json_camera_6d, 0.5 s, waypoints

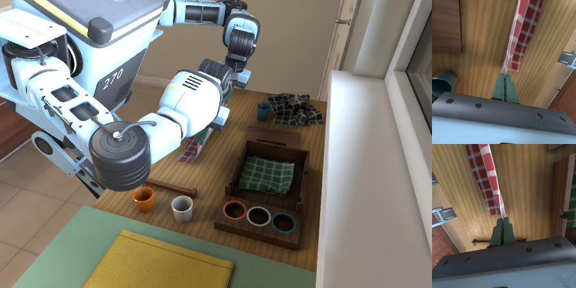R -45 -13 842, -20 72 67, 93 36 -11, 2. L 33 -159 1030, -21 73 66, -93 -36 11, 2. Base. Camera 605, 0 -78 -62
{"right": {"position": [-0.045, -0.013, 0.842], "rotation": [0.318, -0.600, 0.734, 0.928, 0.357, -0.110], "gripper": 0.002}, "left": {"position": [0.033, -0.159, 1.030], "rotation": [-0.313, 0.587, -0.747, -0.927, -0.360, 0.105], "gripper": 0.002}, "base": [0.000, 0.000, 0.000]}

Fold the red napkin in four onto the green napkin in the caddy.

{"right": {"position": [0.008, 0.050, 0.869], "rotation": [0.318, -0.599, 0.735, 0.923, 0.373, -0.095], "gripper": 0.004}, "left": {"position": [0.084, -0.096, 1.059], "rotation": [-0.312, 0.587, -0.747, -0.920, -0.382, 0.084], "gripper": 0.005}, "base": [0.000, 0.000, 0.000]}
